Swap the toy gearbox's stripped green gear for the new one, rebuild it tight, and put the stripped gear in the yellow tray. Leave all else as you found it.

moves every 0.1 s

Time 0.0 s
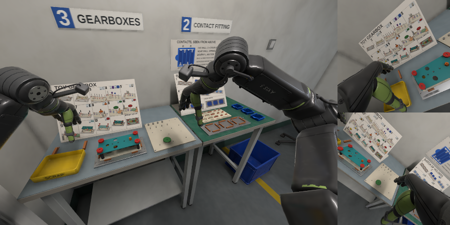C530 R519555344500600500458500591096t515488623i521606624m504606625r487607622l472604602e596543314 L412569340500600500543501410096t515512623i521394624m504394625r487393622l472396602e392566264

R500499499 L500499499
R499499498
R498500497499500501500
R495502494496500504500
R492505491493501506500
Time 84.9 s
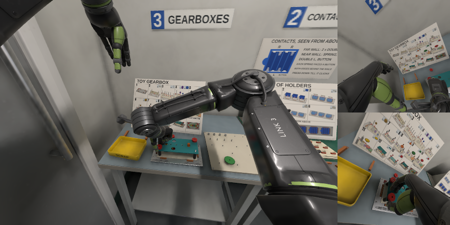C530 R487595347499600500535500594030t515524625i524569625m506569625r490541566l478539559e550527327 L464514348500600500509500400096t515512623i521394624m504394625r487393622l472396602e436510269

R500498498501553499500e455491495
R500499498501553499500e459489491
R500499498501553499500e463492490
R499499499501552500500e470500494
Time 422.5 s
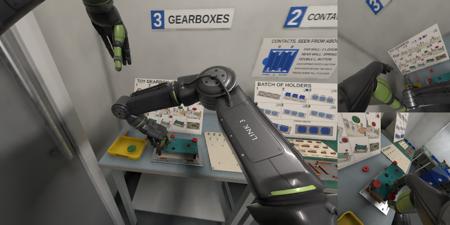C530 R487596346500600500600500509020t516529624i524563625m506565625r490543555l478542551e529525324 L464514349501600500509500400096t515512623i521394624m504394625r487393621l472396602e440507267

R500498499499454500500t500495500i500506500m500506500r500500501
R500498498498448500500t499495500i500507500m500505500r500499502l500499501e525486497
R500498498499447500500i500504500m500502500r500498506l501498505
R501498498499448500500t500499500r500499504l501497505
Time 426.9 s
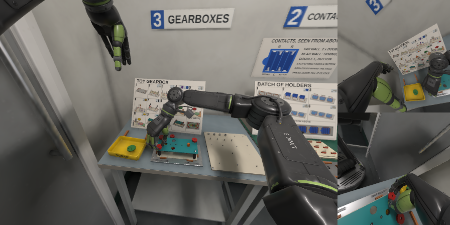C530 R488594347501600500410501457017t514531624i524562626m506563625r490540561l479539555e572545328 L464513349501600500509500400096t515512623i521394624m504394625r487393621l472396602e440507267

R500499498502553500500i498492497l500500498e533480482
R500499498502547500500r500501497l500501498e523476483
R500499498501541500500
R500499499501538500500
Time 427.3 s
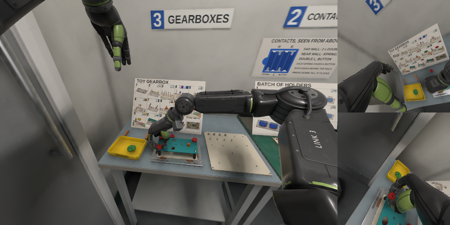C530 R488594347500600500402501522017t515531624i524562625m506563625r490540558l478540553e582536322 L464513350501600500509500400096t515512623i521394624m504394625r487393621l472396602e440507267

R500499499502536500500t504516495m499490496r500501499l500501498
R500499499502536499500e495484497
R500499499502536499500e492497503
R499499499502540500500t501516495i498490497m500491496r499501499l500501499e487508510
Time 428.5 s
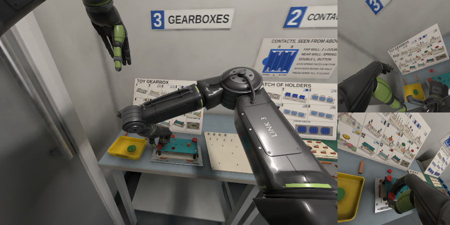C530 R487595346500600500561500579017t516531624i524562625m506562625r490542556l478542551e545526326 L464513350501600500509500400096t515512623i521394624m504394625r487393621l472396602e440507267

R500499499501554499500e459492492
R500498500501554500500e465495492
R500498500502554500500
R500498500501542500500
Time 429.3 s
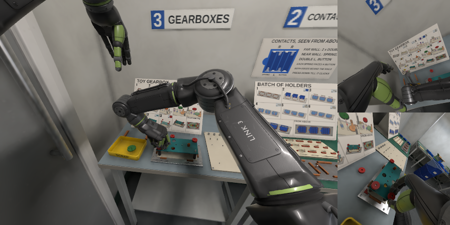C530 R487596346500600500600500491017t516530624i524562625m506563626r490543556l478542550e528527324 L464513349501600500509500400096t515512623i521394624m504394625r487393621l472396602e440507267

R500498499500496500500t500506499i500497499m500497499
R500498499500490500500t500501500i500499500m500499500
R500498499500478500500t500498500i500502500m500502500r500499500e504491497
R500498499500461500500t500496500i499504500m500504500
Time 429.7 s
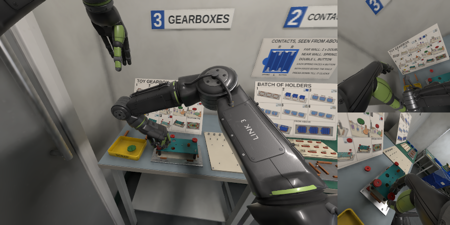C530 R487595346500600500599500516021t516528624i524564626m506564626r490542556l478542550e530525324 L464514349501600500509500400096t515512623i521394624m504394625r487393621l472396602e440507267

R500498499499450500500t499495500i500506500m500506500r500499502l500499501
R500498498498447500500t499495500i500505500m500505500r500499504l500499503e527488498
R500498498499447500500t500498500r500499507l501498506
R501499498499448500500r500499506l501499504
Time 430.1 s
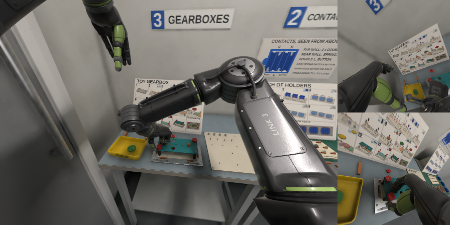C530 R487595346500600500565500576031t515524624i524569625m506570626r490541560l478541554e541520323 L464514349501600500509500400096t515512623i521394624m504394625r487393621l472396602e440507267

R501499498498448500500m500500499r500500503e545498499
R500498499498447500500r500500502l500500502
R500498499499447500500r500500502e554510497
R500499498498447500500r500500502
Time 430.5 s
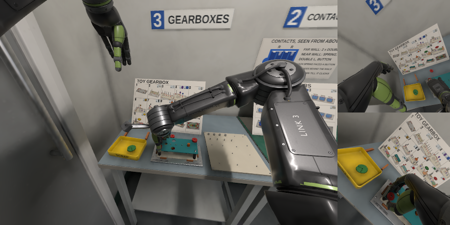C530 R487594346501600500480500598031t515524624i524569625m506570625r490540564l478540557e562521322 L464514350501600500509500400096t515512623i521394624m504394625r487393621l472396602e440507267

R500500498498449500500r500500502l500500502e549519494
R500499499498454501500
R500499499498458501500
R500499500498461501500l501499501e522516497
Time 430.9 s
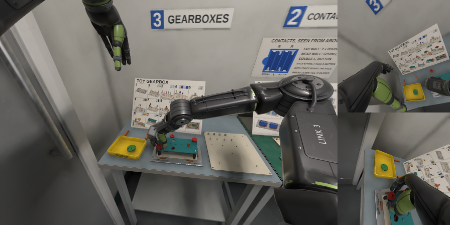C530 R487593346501600500428501569031t515524624i524569625m506570625r490540566l478540559e579529320 L464513350501600500509500400096t515512623i521394624m504394625r487393621l472396602e440507267

R500500500498462501500e515520501
R500500500499463501500e510531506
R500500500499462500500e504539510
R500500499499460500500e494540513
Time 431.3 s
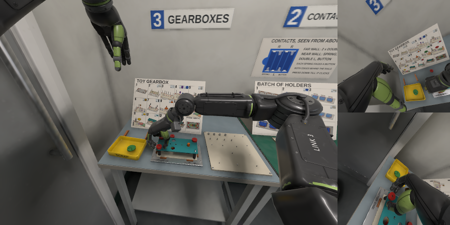C530 R488594347501600500401501512031t515524624i524569625m506570625r490540566l479539560e583541322 L464513350501600500509500400096t515512623i521394624m504394625r487393621l472396602e440507267

R500499499499466501500e491532511
R499499499499481501500
hold
hold
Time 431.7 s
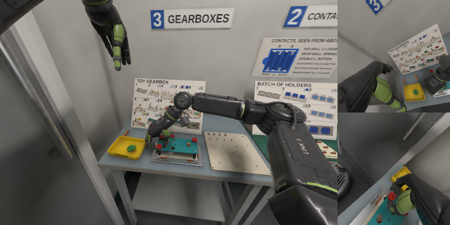C530 R488594347500600500401500488031t515524624i524569625m506570625r490540566l479539560e581549325 L464513349501600500509500400096t515512623i521394624m504394625r487393621l472396602e440507267

hold
R500499499t500505500i500495500m500496501
hold
R500499499501502500500t500505500i500495500m500495500
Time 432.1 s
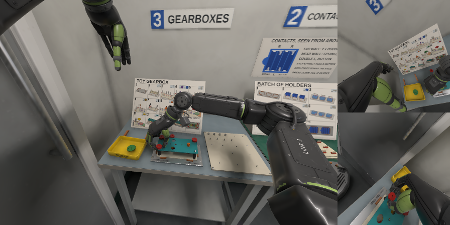C530 R488594347500600500401500489023t516528624i524565625m506566626r490540566l479539560e581549325 L464513349501600500509500400096t515512623i521394624m504394625r487393621l472396602e440507267

R500499499501503500500t500504500i500496500m500494500
R500499499500506500500t500504499i500498499m500497499
R500499499500511500500t500510497i499495498m500494497r500500497l500500498
R500499499501521499500t501516495i499493498m500492496l501500497
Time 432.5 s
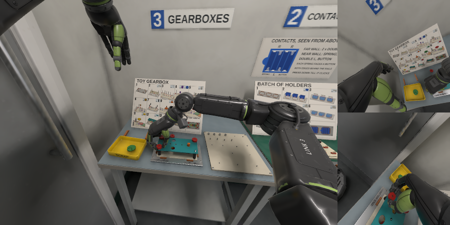C530 R488594347500600500400500502018t515531624i524563625m506564625r490540565l479539558e582549324 L464513349501600500509500400096t515512623i521394624m504394625r487393621l472396602e440507267

R500498499501532499500i499493498r500500497
R499498499501538500500i499492498m500491497r500500497l501501497
R499499499502540500500t502517494i498491497m499490496r500500497
R499498499502543500500t503519494i498490497m499489496r500500497l500500498
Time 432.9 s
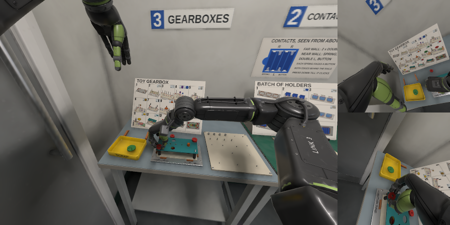C530 R488594346501600500417500555017t515532624i524563625m506564625r490540561l479540555e584544323 L464513350501600500509500400096t515512623i521394624m504394625r487393621l472396602e440507267

R499498499502544500500t503521492i498489496m499488495r500500497l500500498e484484505
R500498499502545500500l500500498
R500498499501545500500r500501497l500501498
R499499499501545500500i498488496l500501498
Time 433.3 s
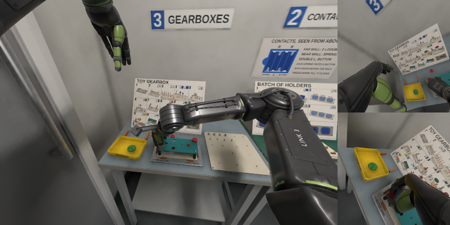C530 R487594346500600500468500595016t516532624i524563625m505564625r490541558l479540552e574539326 L464513350501600500509500400096t515512623i521394624m504394625r487393621l472396602e440507267

R499499500502545500500t501519494i498489497m500489496e457487509
R499499499502545499500t501513496i498492498m500492497r500501499l500501499
R500498499502544499500t501514496e456492505
R500499499501539499500r499501499e462486500
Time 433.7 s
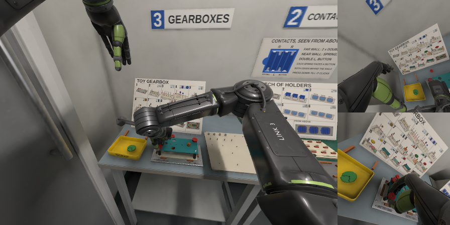C530 R487595346500600500533500594017t515531624i524562625m506563625r490542556l478541551e556534329 L464513350501600500509500400096t515512623i521394624m504394625r487393621l472396602e441507267

R500499499501533500500r499501499e467478494
R501498499501529500500e471478492
R501498499501528499500e473484493
R501498500501529499500t503517495r500501500e475489494
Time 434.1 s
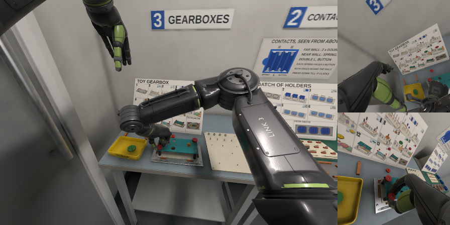C530 R487595346500600500571499571017t514531624i524562625m506563625r490542556l478542551e543526327 L464514349501600500509500400096t515512623i521394624m504394625r487393621l472396602e440507267

R501499500501529500500t503519493i499492497m500491496e476491493
R501499499501528500500t504521493i499491497m500490496
R501499499500528500500t505522492e480497495
R501500499500529500500t506522492i498491497m500489495
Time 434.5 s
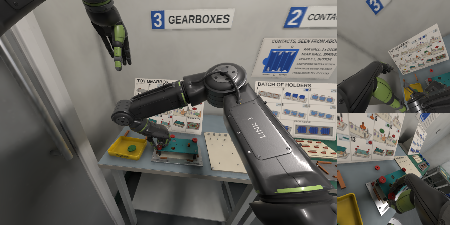C530 R487595346500600500594500534016t513531624i524561625m506564625r490543556l478542551e534523324 L464513349501600500509500400096t515512623i521394624m504394625r487393621l472396602e440507267

R500499499501529500500e485503498
R500499499501528500500
R501499499500527500500
R501499499500519500500
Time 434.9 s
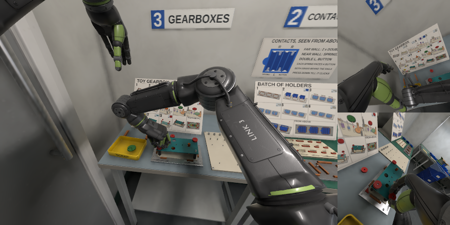C530 R487595347500600500600500494015t514532624i524559624m507565626r490543556l478542551e529525324 L464513349501600500509500400096t515512623i521394624m504394625r487393621l472396602e441507267

hold
Rt507521492i498494498m499486494
hold
hold
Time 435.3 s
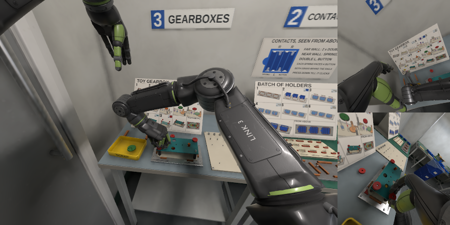C530 R487595347500600501600500491015t514532624i523559625m507565626r490543556l478542551e528526324 L464513349501600500509500400096t515512623i521394624m504394625r487393621l472396602e440507267

Rt504514496i499496499m499491497
Rt500503499i500499499m500498499
Rt499498500i500501500m500502500
Rt500497500i500503500m500504500
Rt500494500i500508500m500506500r500500501l500500501
Rt501490500i500513500m500508499r500498503
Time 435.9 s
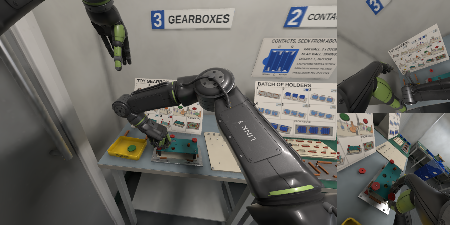C530 R487595346500600500600500491024t514527624i523564625m507569626r490543556l478542551e528526324 L464513349501600500509500400096t515512623i521394624m504394625r487393621l472396602e440507267

Ri500512500m500505499r500497504l501498505
Rt501495501i500506501m499502500r500500505l500499503
Rr500499504l501497504
Rr500500502l501498503
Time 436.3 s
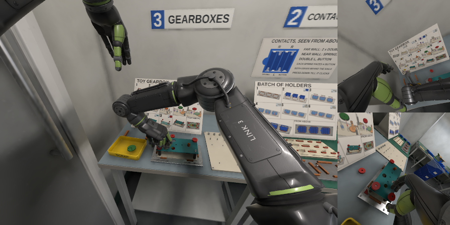C530 R487595347500600500600500491040t515519625i523574625m506574625r490541562l478540555e528526324 L464513349501600500509500400096t515512623i521394624m504394625r487393621l472396602e440507267

Rt500501500r500500502l501499503
Rr500500502
R500497499r500500502
R500492499r500500502l500500501
